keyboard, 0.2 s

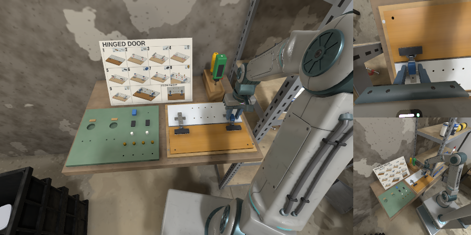R 248 548 460, 0 100 0, -100 0 -8, 31. Base. Camera 587, 0 77 64, 100 0 0

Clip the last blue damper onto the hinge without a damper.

> a2 r12
